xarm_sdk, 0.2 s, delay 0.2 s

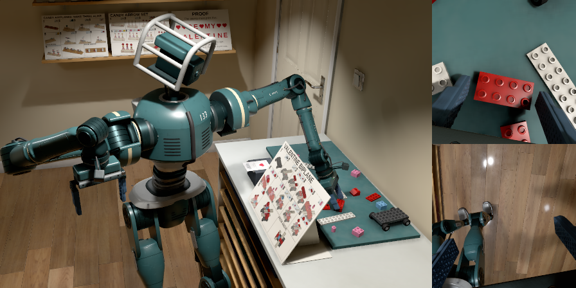R 331 -380 417, 0 0 -100, -2 -100 0, 110. L 284 609 45, 42 28 -86, 56 -83 0, 75. Base. Camera 1366 -686 1136, -75 48 -46, 53 85 1
right.set_servo_cartesian([330.5, -380.2, 416.6, -179.9, -0.1, -1.0])
right.set_gripper_position(850)
left.set_servo_cartesian([283.8, 609.3, 44.8, 179.8, -30.4, 33.8])
left.set_gripper_position(582)
base.move(0.0, 0.0, 0.0)

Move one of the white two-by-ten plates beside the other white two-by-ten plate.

right.set_servo_cartesian([330.5, -380.4, 416.7, -179.9, -0.1, -1.0])
left.set_servo_cartesian([279.2, 608.6, 56.3, 179.8, -30.4, 34.3])
base.move(0.0, -0.1, 0.0)
